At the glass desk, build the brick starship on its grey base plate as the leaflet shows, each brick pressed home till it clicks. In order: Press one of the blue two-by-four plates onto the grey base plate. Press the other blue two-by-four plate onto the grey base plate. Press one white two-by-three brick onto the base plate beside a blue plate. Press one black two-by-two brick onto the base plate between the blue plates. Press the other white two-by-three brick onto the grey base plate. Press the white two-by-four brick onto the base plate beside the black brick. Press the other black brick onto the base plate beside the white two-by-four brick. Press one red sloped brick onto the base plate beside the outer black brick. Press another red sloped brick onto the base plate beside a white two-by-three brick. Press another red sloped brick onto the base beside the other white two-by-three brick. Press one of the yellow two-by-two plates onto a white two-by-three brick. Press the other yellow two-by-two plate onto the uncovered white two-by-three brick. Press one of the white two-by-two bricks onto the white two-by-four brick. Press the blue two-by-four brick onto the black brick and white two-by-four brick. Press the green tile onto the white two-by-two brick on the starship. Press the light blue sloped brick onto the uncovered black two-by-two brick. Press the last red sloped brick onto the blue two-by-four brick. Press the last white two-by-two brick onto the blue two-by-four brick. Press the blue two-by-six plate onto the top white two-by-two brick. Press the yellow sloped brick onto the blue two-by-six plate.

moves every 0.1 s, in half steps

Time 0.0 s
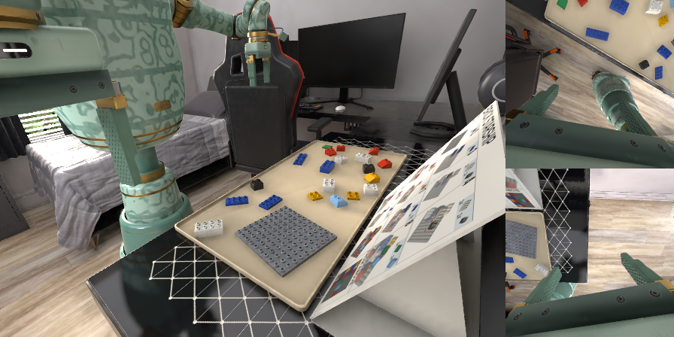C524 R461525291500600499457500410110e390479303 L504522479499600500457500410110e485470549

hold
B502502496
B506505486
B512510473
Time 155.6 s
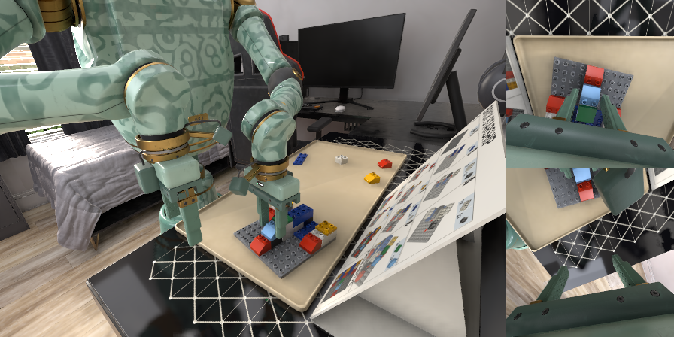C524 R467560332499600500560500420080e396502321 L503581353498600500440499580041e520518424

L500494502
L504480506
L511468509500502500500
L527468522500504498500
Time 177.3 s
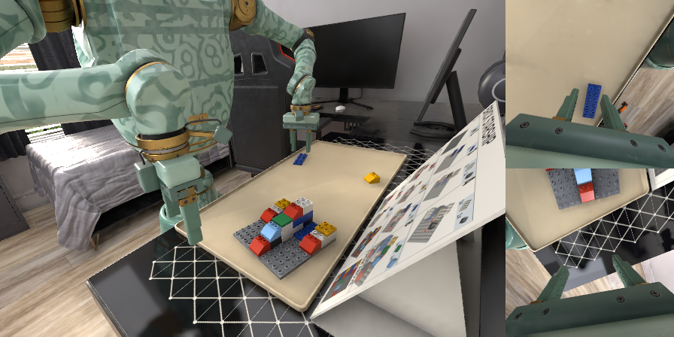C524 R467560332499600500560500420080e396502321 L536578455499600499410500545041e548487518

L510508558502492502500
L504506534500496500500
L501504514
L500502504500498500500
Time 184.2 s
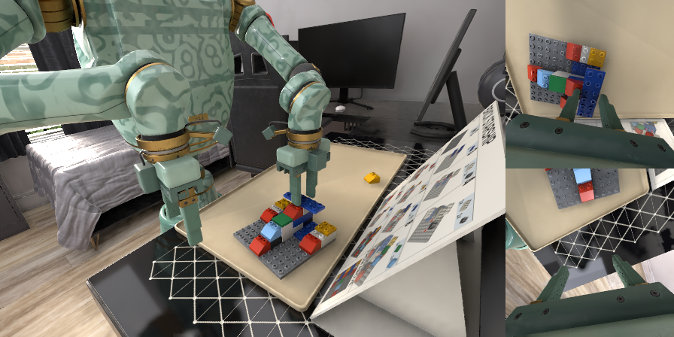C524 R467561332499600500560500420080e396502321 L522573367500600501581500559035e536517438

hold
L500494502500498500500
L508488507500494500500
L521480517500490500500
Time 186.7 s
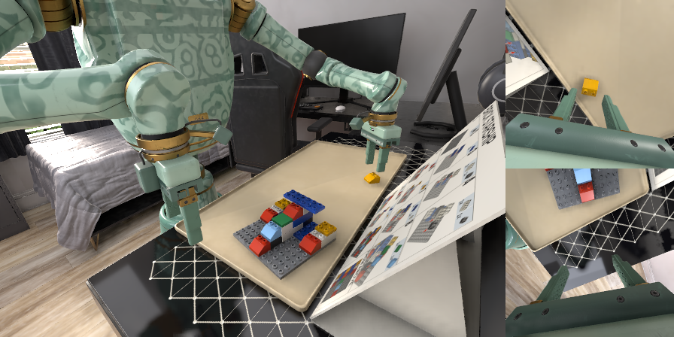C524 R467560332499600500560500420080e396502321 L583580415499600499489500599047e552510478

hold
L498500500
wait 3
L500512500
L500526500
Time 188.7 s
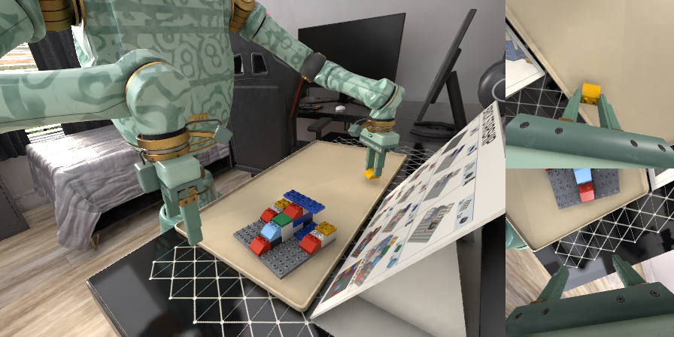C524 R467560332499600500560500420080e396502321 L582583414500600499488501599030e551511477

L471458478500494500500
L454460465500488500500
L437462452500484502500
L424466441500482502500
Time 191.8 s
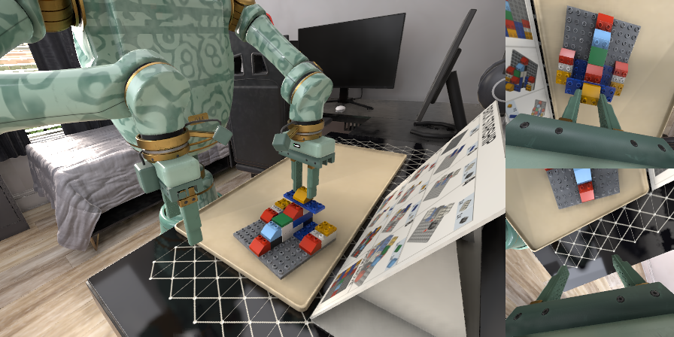C524 R467560332499600500560500420080e396502321 L522569368499600500441500580030e538516439

L500502496
L500510498
L500520500
L498522502
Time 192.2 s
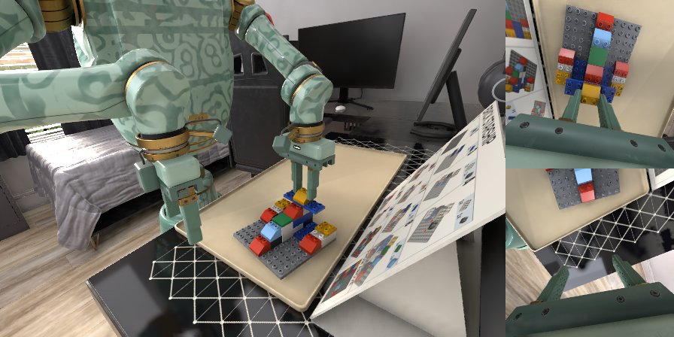C524 R467560332499600500560500420080e396502321 L522570368499600500441499580030e537516438

L498526502
L498528502
hold
hold
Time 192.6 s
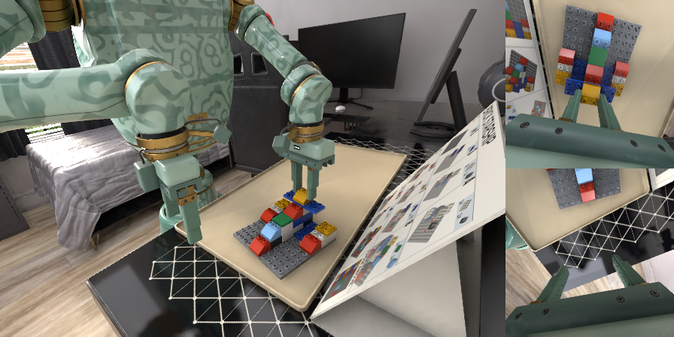C524 R467560332500600500560500420080e396502321 L522570368499600500441500581030e537516438

L498516502
L498504502500500500511
L498500500
hold
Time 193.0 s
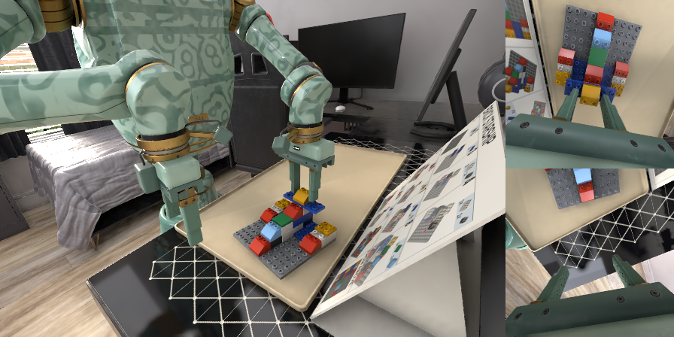C524 R467560332499600500560500420080e396502321 L522570367499600500441499581041e537516438

L500496502
L502492502
L506478506
L511464513
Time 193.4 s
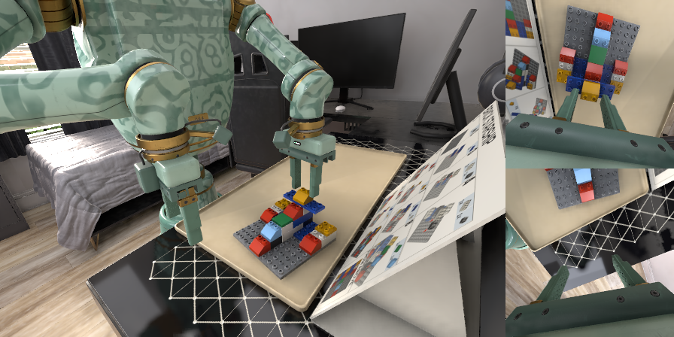C524 R467560332499600500560500420080e396502321 L523567368499600500441500581041e538516439

L520452529e528488524
L531446540
L546442555
L554440565500500500539
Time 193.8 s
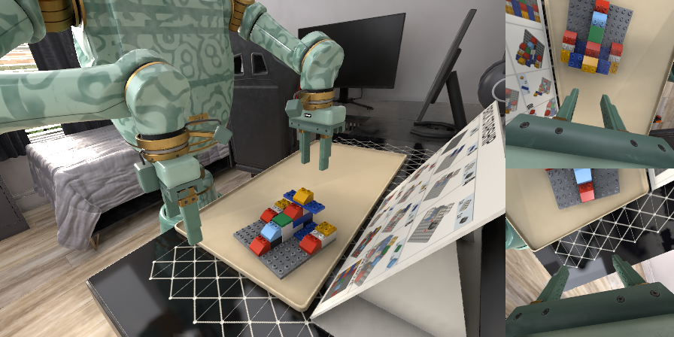C524 R467560332499600500560500420080e396502321 L531555378500600499441500581041e547511447

L554442567
L548446561
L537454548
L526462532
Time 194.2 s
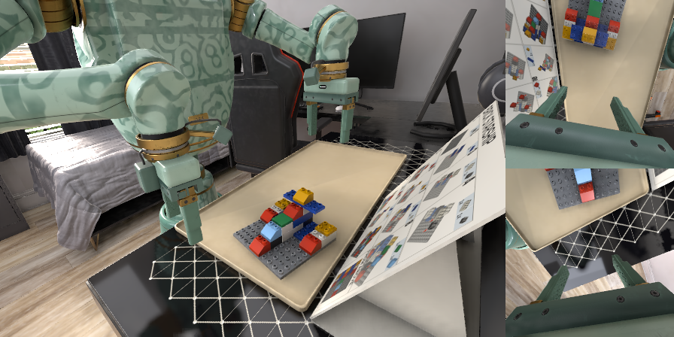C524 R467560332499600500560500420080e396502321 L540545390500600499441501581080e556503459

L515476519
L509486509
hold
L500498502502498500500
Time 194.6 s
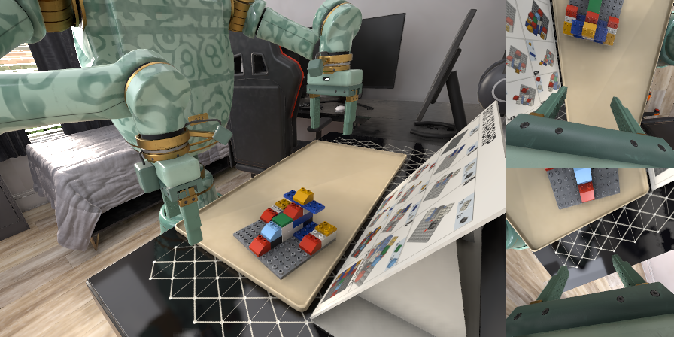C524 R467560332499600500560500420080e396502321 L542542392499600500441500581080e558500461

hold
L500500500
hold
hold
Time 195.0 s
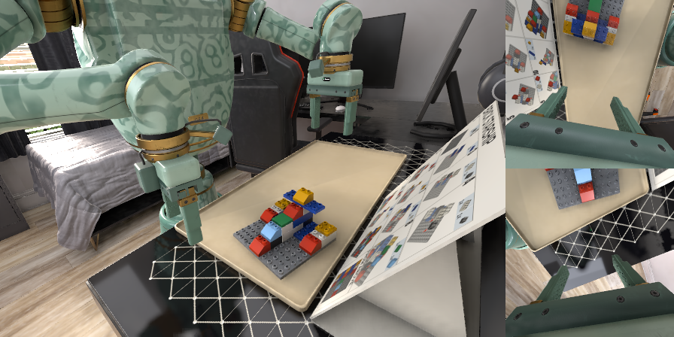C524 R467560332499600500560500420080e396502321 L542542392499600500440500580080e558500461

hold
hold
hold
hold
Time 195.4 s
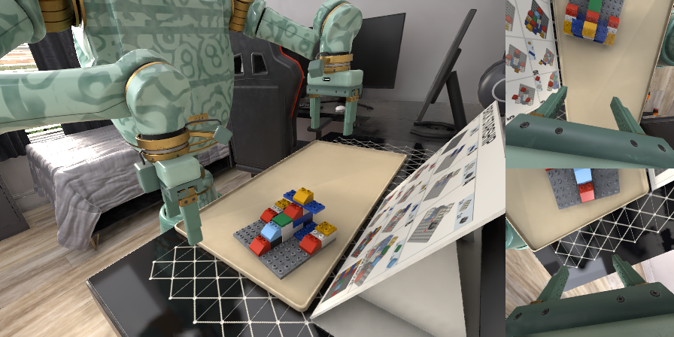C524 R467560332499600500560500420080e396502321 L542542392499600500440500580080e558500461

done
